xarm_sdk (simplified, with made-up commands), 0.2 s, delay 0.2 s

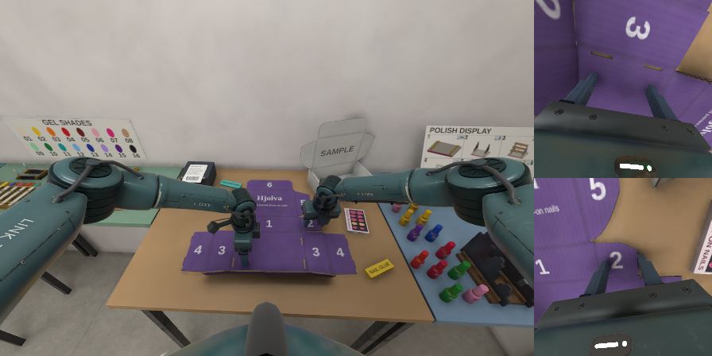R 571 -167 838, 22 4 -98, 9 -100 -2, 51. L 474 63 835, 0 0 -100, 100 -1 0, 86. Base. Head 0 40. Camera 109 -1 1429, 77 0 -64, 0 -100 0
right.set_servo_cartesian([571.4, -167.1, 838.3, -178.6, -12.6, 4.8])
right.set_gripper_position(390)
left.set_servo_cartesian([473.9, 63.5, 834.9, 180.0, 0.0, 89.3])
left.set_gripper_position(662)
base.move(0.0, 0.0, 0.0)
head.move(-0.1, 40.1)

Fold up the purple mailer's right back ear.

right.set_servo_cartesian([574.9, -153.3, 862.3, -171.5, -21.5, -7.1])
right.set_gripper_position(368)
left.set_servo_cartesian([471.7, 63.5, 817.9, 180.0, 0.0, 88.7])
left.set_gripper_position(643)
